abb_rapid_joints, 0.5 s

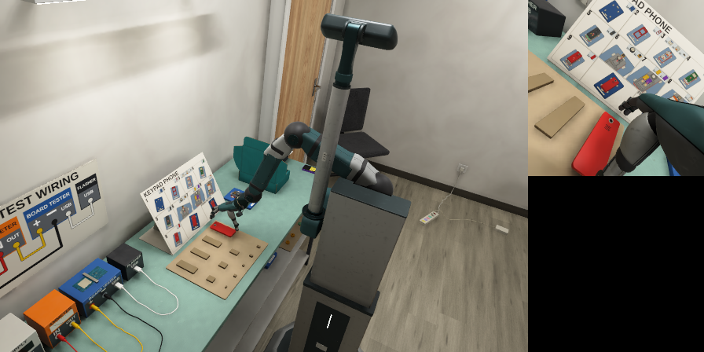R joints -94 62 99 -20 7, -2 588 51, -8 3 -100, 3 100 3, 96, tips 15 -22 118, 22 116 118, 4 116 119. Torso joints 790. Base. Camera -1076 -70 1150, 76 34 -55, 46 -88 9
MoveAbsJ [-94.1,62.5,98.7,-20.2,7.4], vmax, fine, tool0;
g_MoveTo 96.0;
Set_thumb [15.2,-22.2,117.6];
Set_index [21.5,115.9,118.4];
Set_middle [4.2,116.4,119.1];
Set_torso [790.4];
Set_base [0.0,0.0,0.0];

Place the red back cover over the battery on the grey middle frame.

MoveAbsJ [-94.7,65.6,96.3,-21.3,6.4], vmax, fine, tool0;
Set_thumb [15.2,-22.5,117.9];
Set_index [21.6,116.0,118.3];
Set_base [-0.3,0.0,0.0];
